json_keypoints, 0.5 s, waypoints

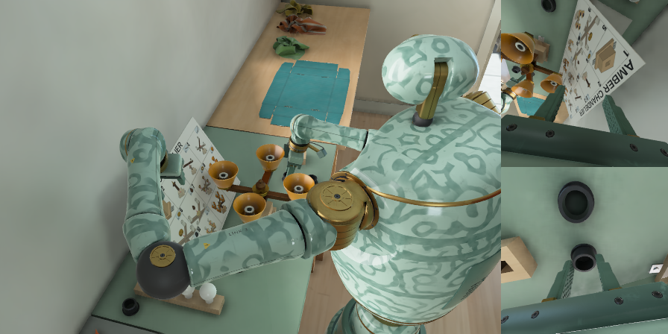R 537 -111 32, 14 14 -98, -70 71 0, 36. L 481 365 325, 35 -33 -88, 68 73 -1, 62. Base. Camera -279 684 1047, 60 -46 -66, -63 -78 -3
{"right": {"points": [519.4, -128.2, 149.2, 556.5, -131.0, 31.7, 516.8, -90.8, 31.8]}, "left": {"points": [438.7, 404.8, 430.0, 508.5, 395.7, 324.5, 452.5, 335.1, 324.9]}, "base": [0.0, 0.0, 0.000]}

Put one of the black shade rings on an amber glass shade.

{"right": {"points": [519.4, -113.7, 343.3, 552.9, -113.2, 225.7, 520.1, -79.9, 225.8]}, "left": {"points": [438.7, 404.8, 430.1, 508.5, 395.6, 324.5, 452.5, 335.0, 325.0]}}
